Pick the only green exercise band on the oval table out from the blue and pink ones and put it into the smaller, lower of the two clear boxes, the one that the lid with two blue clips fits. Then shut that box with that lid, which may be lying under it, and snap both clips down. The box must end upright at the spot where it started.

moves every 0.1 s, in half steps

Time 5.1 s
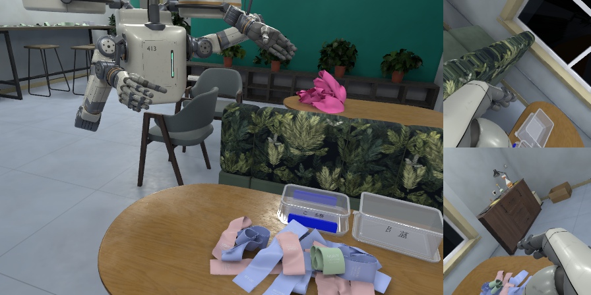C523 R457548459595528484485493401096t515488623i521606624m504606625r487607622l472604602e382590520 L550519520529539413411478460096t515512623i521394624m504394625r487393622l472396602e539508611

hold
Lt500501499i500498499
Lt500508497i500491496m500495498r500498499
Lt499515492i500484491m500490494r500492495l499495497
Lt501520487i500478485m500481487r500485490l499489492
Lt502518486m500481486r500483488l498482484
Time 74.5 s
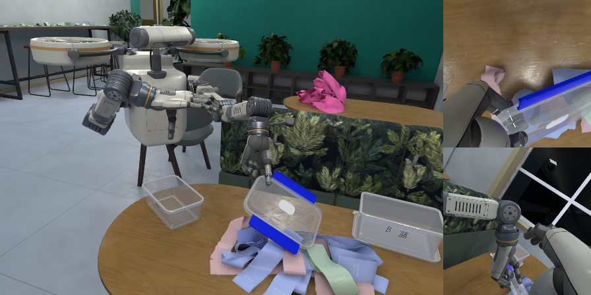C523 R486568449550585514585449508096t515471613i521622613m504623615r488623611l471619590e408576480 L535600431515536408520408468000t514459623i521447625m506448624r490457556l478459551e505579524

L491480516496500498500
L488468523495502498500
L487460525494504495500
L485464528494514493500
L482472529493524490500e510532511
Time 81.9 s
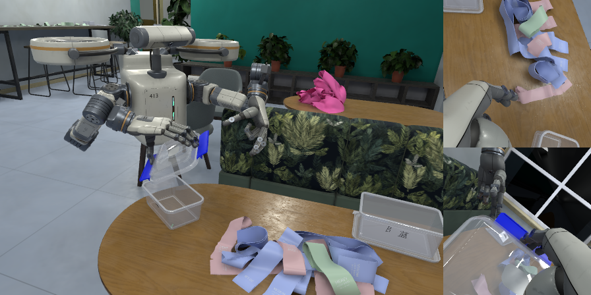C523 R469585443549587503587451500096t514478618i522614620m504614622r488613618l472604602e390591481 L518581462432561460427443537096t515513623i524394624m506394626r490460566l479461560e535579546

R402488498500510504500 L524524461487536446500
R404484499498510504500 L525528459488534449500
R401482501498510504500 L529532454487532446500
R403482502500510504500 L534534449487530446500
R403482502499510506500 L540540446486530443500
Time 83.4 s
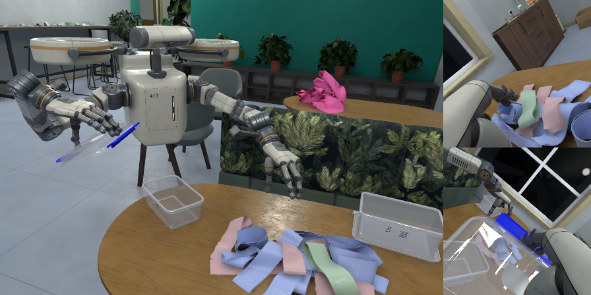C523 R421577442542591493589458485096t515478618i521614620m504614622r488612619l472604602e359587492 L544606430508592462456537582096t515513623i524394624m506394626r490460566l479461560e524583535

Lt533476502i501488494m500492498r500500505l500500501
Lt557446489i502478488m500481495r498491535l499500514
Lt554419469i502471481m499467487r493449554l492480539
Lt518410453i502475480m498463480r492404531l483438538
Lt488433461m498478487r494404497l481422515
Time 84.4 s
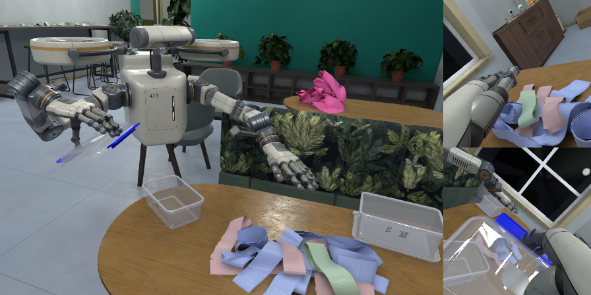C523 R421578442542591493589458485096t515478618i521614620m504614622r488612619l472604602e359588492 L544606430508592462456538581030t556397575i527358599m504347602r482355598l461379587e524583535

R500528500e500530500 L500530500t499499499l500497497e502532501
R500542500r500491503e501542498 L500542500e500544500
R500552500e499550502 L500550500t501500500e500550500
R500558500e496552505 L498558499t500500499e499552502
R500554500e498550504 L498554499t499500500e499550502
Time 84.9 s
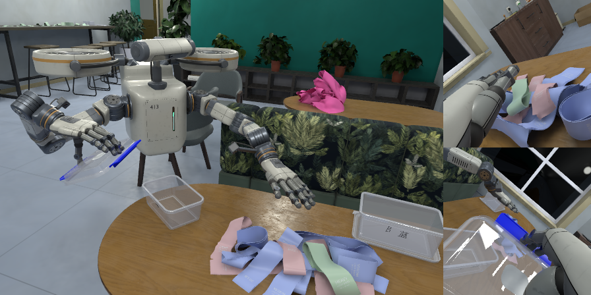C523 R421592442542591493589458485096t515478618i521613620m504613622r488611620l472604602e358599493 L544620430508592462456537582030t557397574i526357598m504347602r482355598l460377585e524595535

R500542500e500542500 L500544500t500499500e502544501
R500538500t497512503m500493501r501491503e501540498 L500538500t499499500e502540501
R500544500e500544500 L500544500e502544501
R500542500e500544500 L500542500t499500500e500544500
R500536500e503540497 L502536501t498500500e500542500
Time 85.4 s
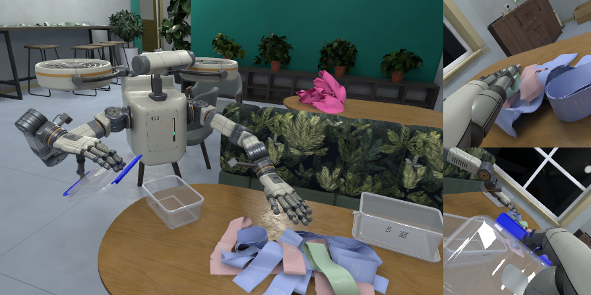C523 R421603442542591493589458485096t515478618i521614620m504613622r488611620l472604602e358611493 L544632430508592462456538581029t555396574i526357597m504347602r482355598l460377585e524607535

R500522500e504530495 L500524500t500501500e500530500
Lt501500500
hold
R500502500t496513503i501490503r500490503 Li501498497
Lt499500500
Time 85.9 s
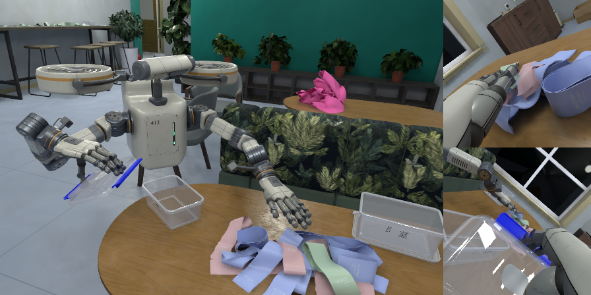C523 R421605442542591493589458485096t515478618i521614620m504613622r488611620l472604602e359615492 L544633430508592462456537581029t556396574i527357597m504347602r482355598l460377585e524610535

Lt500501500
L503504497500502496500t499500500i500498498
Ri500490504m500491502 L513514491501506483500
L523522484502508470500
L526526481504510467500i500499499
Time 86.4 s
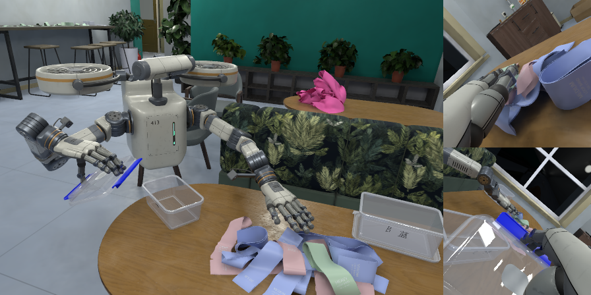C523 R421605442542591493589458485096t515478618i521614620m504613622r487612620l472604602e359615492 L548637427520591463466542584030t555396574i527355595m504347602r482355598l460377585e522611533

L525526483502510470500
L519528487502506477500
L511528494502504486500
Rt495512503r501490503 L505530498503502493500t501500500
L504524502504500495500
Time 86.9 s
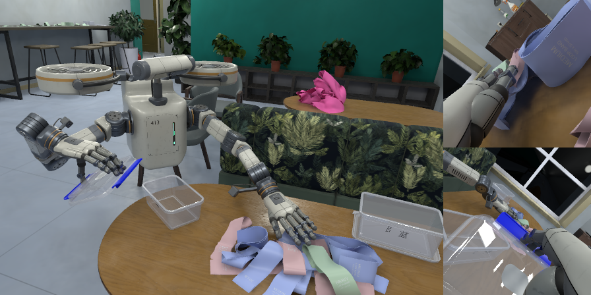C523 R421605442542591493589458485096t515478618i521614620m504613622r487612620l472604602e359615492 L552644425533588464477544587031t556396574i527355595m504347602r482355598l460377585e516612530

L499508506509502500500
L496496514513502501500
L495490515514502502500
L495492515514500502500
L493490516515500500500
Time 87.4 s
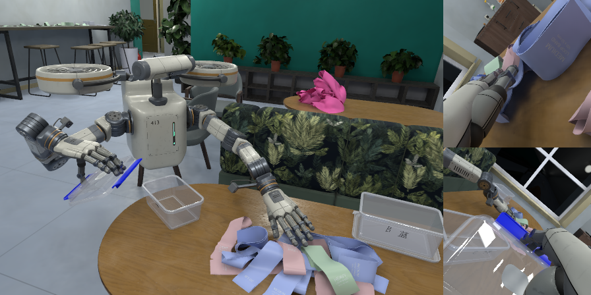C523 R421605442542591493589458485096t515478618i521614620m504613622r488612620l472604602e359615492 L551643429531591474477533592031t556396574i527355595m504347602r482355598l460377585e517610530

L493490516513498499500
L493490515513498499500
L494492513513498499500
hold
hold
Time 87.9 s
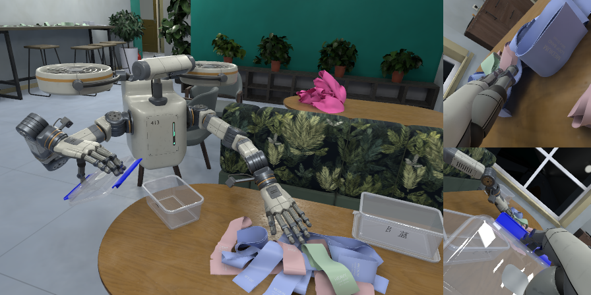C523 R421605442542591493589458485096t515478618i521614620m504613622r488612620l472604602e359615492 L550641433532593484476524594031t556396574i527355595m504347602r482355598l460377585e517607530

hold
hold
L501492494488500501500
L504484486477500503500
L510490478473500501500
L512504473477500498500
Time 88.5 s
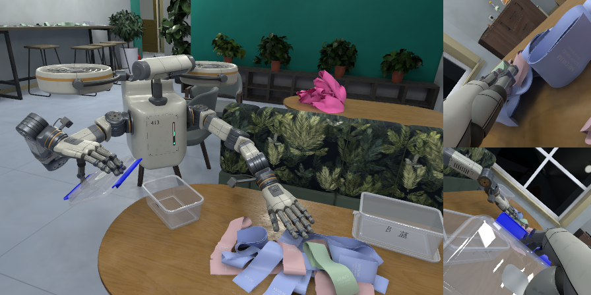C523 R421605442542591493589458485096t515478618i521614620m504613622r488612620l472604602e359615492 L551639428532590470476539589031t556396574i527355595m504347602r482355598l460377585e520610532

L511516476484500497500
L508522486490500498500
L505528494497500497500
L505526498502502496500
L500512504508502497500
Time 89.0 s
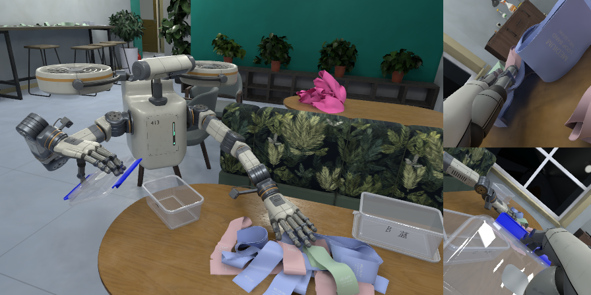C523 R421605442542591493589458485096t515478618i521614620m504613622r488612620l472604602e359615492 L553645426534587465478543587031t556396574i527355595m504347602r482355598l460377585e515612529

L496500514513500501500
L493490516516502503500
L493490516516502503500
L491490516514500502500
L493490516514498502500
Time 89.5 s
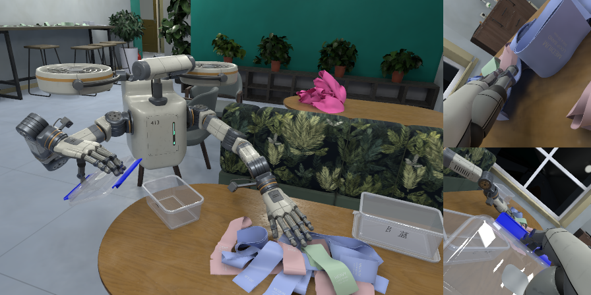C523 R421605442542591493589458485096t515478618i521614620m504613622r488612620l472604602e359615492 L551643430532592478478530593031t556396574i527355595m504347602r482355598l460377585e517610530

L491488516514498502500
L489490515514498502500
Rt495512503i500491503m501490502 L490490513515498500500
L491490511513498499500
L494494508508498501500
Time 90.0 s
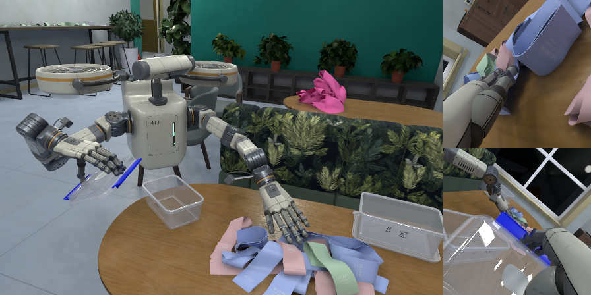C523 R421605442542591493589458485096t514478618i521614620m504613622r488612620l472604602e359615492 L548641434531594490476518595031t556396574i527355595m504347602r482355598l460377585e515606528

hold
hold
hold
L505490498487500499500
L510482493475502497500
L515490487471500500500
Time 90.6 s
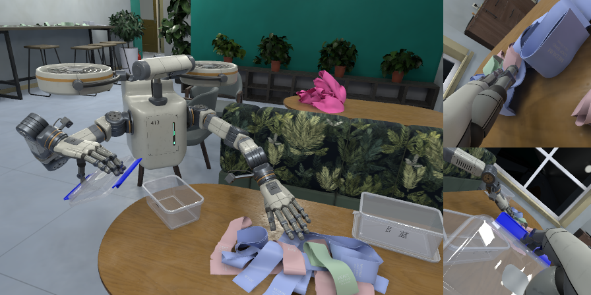C523 R421605442542591493589458485096t514478618i521614620m504613622r488612620l472604602e359615492 L549639434532593482476526593031t556396574i527355595m504347602r482355598l460377585e520608532

L516498474473498501500
L520506470475498502500
L518510469478498501500
L513520482487498501500
L504526491
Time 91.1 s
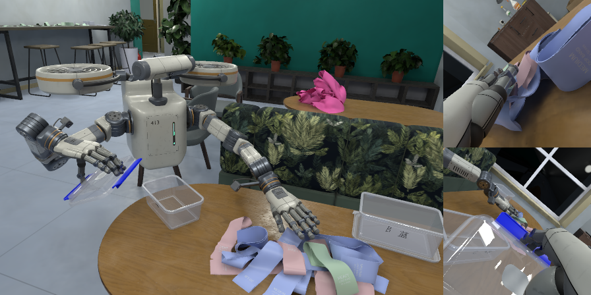C523 R421605442542591493589458485096t514478618i521614620m504613622r488612620l472604602e359615492 L554640426531588464474545586031t556396574i527355595m504347602r482355598l460377585e518611531

L502530496
L501526498
L500514504505502498500
L499500513514502498500
L499490517517502497500
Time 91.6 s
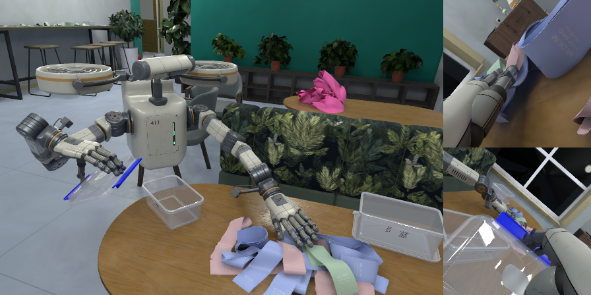C523 R421605442542591493589458485096t514478618i521614620m504613622r488612620l472604602e359615492 L554645427532589467475541588031t556396574i527355595m504347602r482355598l460377585e516612530

Rt497511503 L497490516516502498500
L497490516516504498500
L497490516516504498500
L497492516516504498500
L495490515516504498500
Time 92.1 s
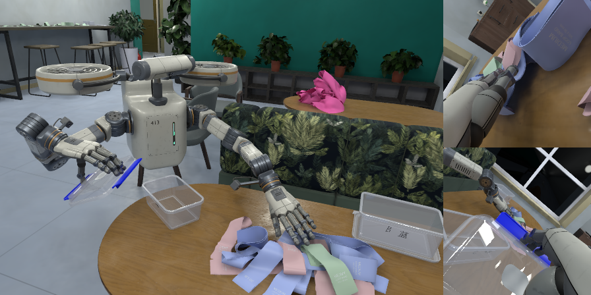C523 R421605442542591493589458485096t515478618i521614620m504613622r488611620l472604602e359615492 L553643432533592480479528594031t556396574i527355595m504347602r482355598l460377585e517609530

L495490515517504497500
L495492515514504498500
L498494510
hold
hold
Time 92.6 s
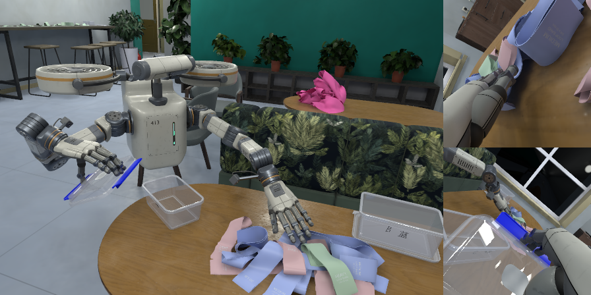C523 R421605442542591493589458485096t515478618i521614620m504613622r488611620l472604602e359615492 L552641435534593488482519596031t556396574i527355595m504347602r482355598l460377585e517606530

hold
hold
L496488494490496502500e515496511
L492476488478494505500e529506519
L498482479471494507500e521516516
L506500472472494505500e503518503
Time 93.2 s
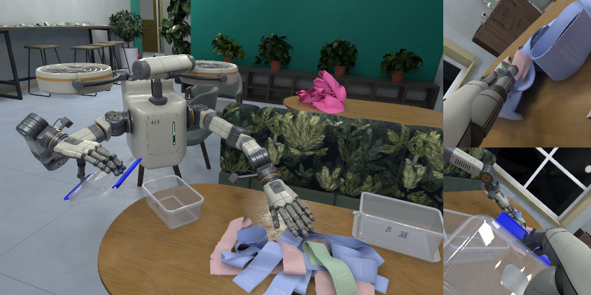C523 R421605442542591493589458485096t515478618i521614620m504613622r488611620l472604602e359615492 L552638431531591474477534591031t556396574i527355595m504347602r482355598l460377585e521608532

L511508470472494503500
L511516470478496501500
L509522480487498501500
L503526493
L503530499
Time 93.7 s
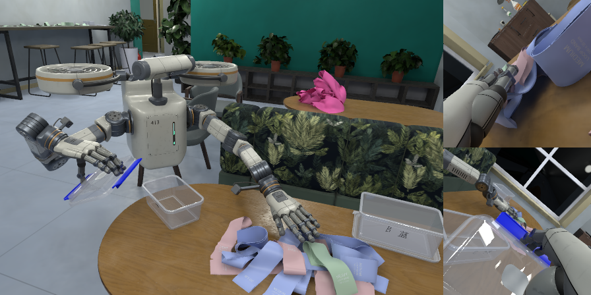C523 R421605442542591493589458485096t515478618i521614620m504613622r488611620l472604602e359615492 L554643426531588463474545585031t556396574i527355595m504347602r482355598l460377585e517611530

L503528499
L501512507509500500500
L497496516516502498500
L496488518520504496500
L498488519521504496500
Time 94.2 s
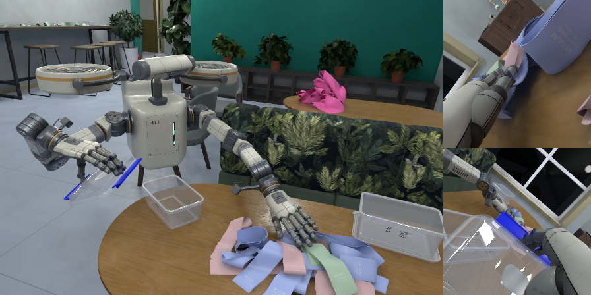C523 R421605442542591493589458485096t515478618i521614620m504613622r488611620l472604602e359615492 L554644429532591473477535591031t556396574i527355595m504347602r482355598l460377585e517611530

L495488520521504498500
L495488520519504497500
L496486518519504497500
L494486517519506497500
L494486519517506497500
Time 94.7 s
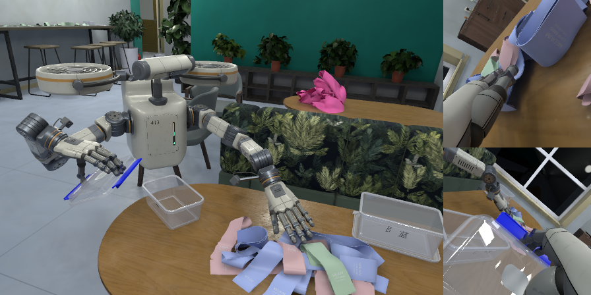C523 R421605442542591493589458485096t515478618i521614620m504613622r488611620l472604602e359615492 L552641435534593488482519596031t556396574i527355595m504347602r482355598l460377585e517606529

L494488517512504497500
L498492510508504497500
hold
hold
Rm500489503r500491503
L500498500497498501500
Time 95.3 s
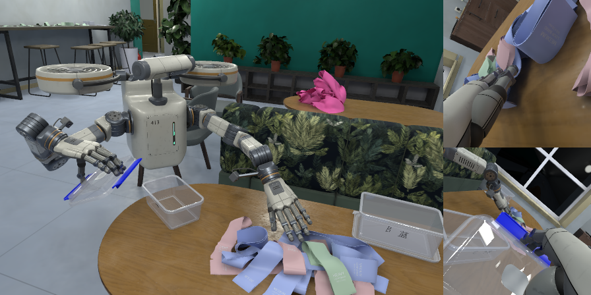C523 R421605442542591493589458485096t515478618i521614620m504613622r488611620l472604602e359615492 L552639437535593492484515598031t556396574i527355595m504347602r482355598l460377585e518605530

L496490494485494504500
L492484490473492507500
L496490479468492508500
L505500469471492507500
L513508462472494505500
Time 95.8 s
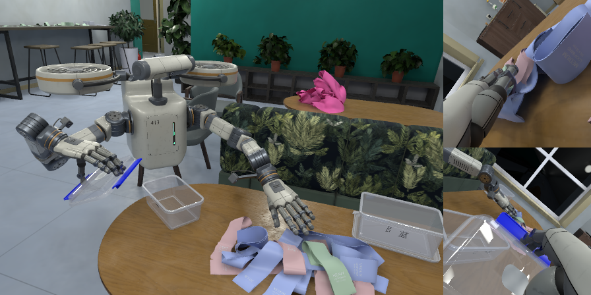C523 R421605442542591493589458485096t515478618i521613620m504613623r487611620l472604602e359615492 L552637431531591471476537590031t556396574i527355595m504347602r482355598l460377585e522609533

L515514461475496502500
L510524474485496500500
L506532487
L504536495
L501534498
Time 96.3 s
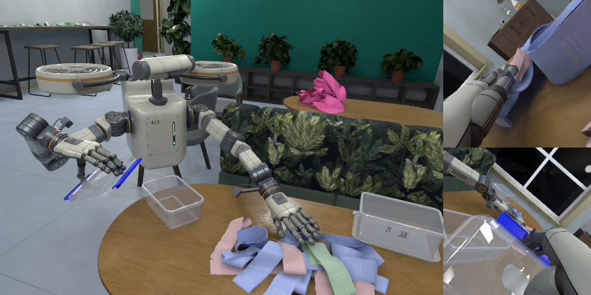C523 R421605442542591493589458485096t515478618i521613620m504613623r487611620l472604602e359615492 L554645425531588463474545585031t556396574i527355595m504347602r482355598l460377585e515612529

L500524504507502499500
L500510509512502499500
L499502506510502498500
hold
hold
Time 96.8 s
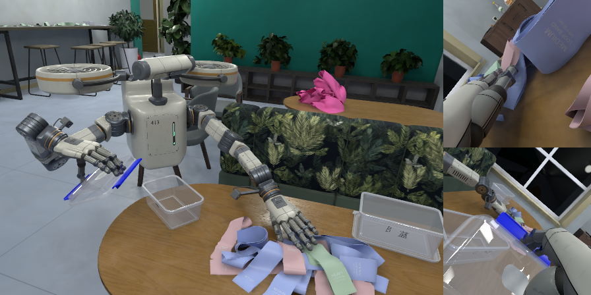C523 R421605442542591493589458485096t515478618i521613620m504613623r487611620l472604602e359615492 L554647427532589468476540588031t556396574i527355595m504347602r482355598l460377585e513611528

hold
L499496506505500502500
L494490513511500505500
L493486515513500506500
L493486515513500506500
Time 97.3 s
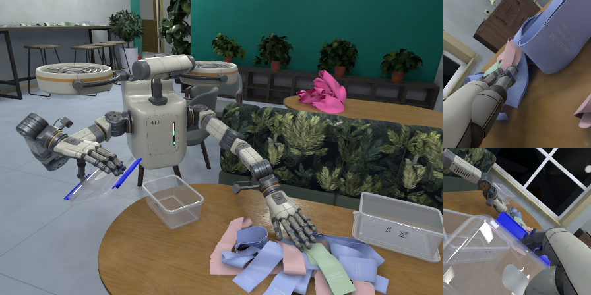C523 R421605442542591493589458485096t515478618i521613620m504613623r487611620l472604602e359615492 L553645430529592475474532591031t556396574i527355595m504347602r482355598l460377585e515610528

L492488512513500506500
L492488514513500506500
L490488513511500505500
L494488513511500505500
L492488512511500505500
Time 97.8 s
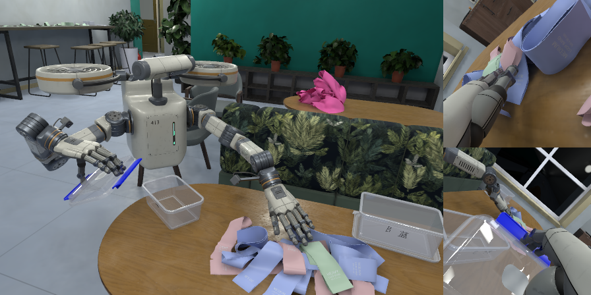C523 R421605442542591493589458485096t515478618i521613620m504613623r487611620l472604602e359615492 L551642433524596486473521594031t556396574i527355595m504347602r482355598l460377585e514606528

L492488514509500504500
L494492508505500502500
hold
hold
hold
hold
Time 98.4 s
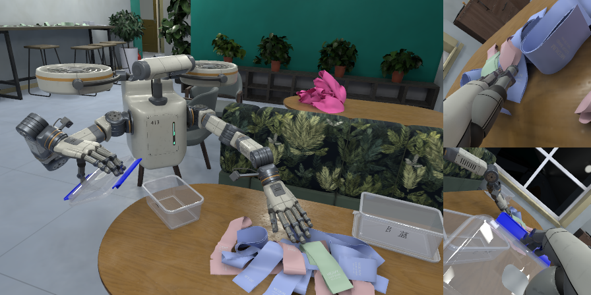C523 R421605442542591493589458485096t515478618i521613620m504613623r487611620l472604602e359615492 L550641435523597489473517595031t556396574i527355595m504347602r482355598l460377585e514604528

L499500502
L499498506504502500500
L500498511508504497500
L497494512509506495500
L499494513509504495500
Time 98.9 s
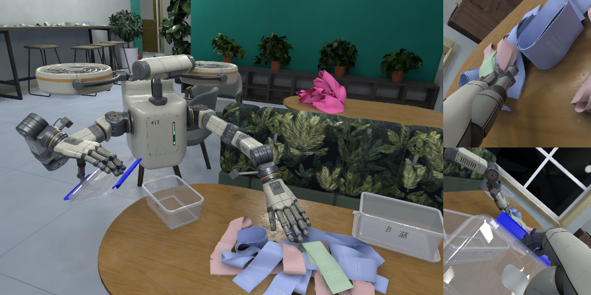C523 R421605442542591493589458485096t515478618i521613620m504613623r487611620l472604602e359615492 L549640437525597493476513596031t556396574i527355595m504347602r482355598l460377585e515604528

L498482504497502497500
L501472494484498497500e536504523
L504480482475496497500e529510518
L506494472472496498500
L513506466472496498500
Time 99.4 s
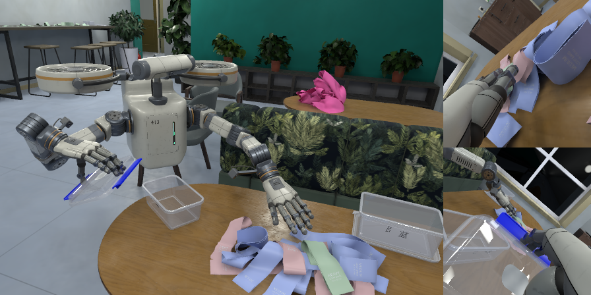C523 R421605442542591493589458485096t515478618i521613620m504613623r487611620l472604602e359615492 L550636432528593477474531592031t556396574i527355595m504347602r482355598l460377585e521606532

L516510465473496497500
L508506477481498498500
hold
hold
hold
